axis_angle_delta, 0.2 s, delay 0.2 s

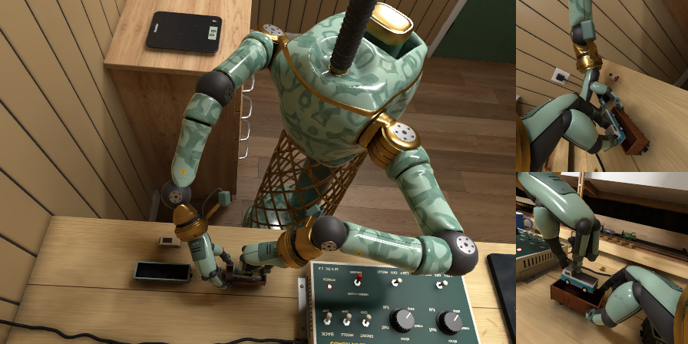R 462 128 38, -32 46 -83, 70 70 12, 19, tips 13 17 104, 13 61 105, 5 37 60. L 427 165 79, 19 10 -98, -71 70 -7, 8, tips 13 -20 105, 14 -45 106, 5 -37 60. Camera 574 258 760, -39 -32 -86, -73 68 8

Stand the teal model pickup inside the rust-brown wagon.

right position: 0.0 0.0 0.0; gripper: 1.5; thumb: -0.1 0.3 0.0; index: -0.1 -0.3 0.0; middle: 0.0 0.0 0.0
left position: 0.1 -0.2 -0.3; rotation: 0.33 0.53 0.78 1.3; gripper: 0.0; thumb: 0.0 -0.5 -0.1; index: 0.0 0.0 -0.1; middle: 0.0 0.0 0.0
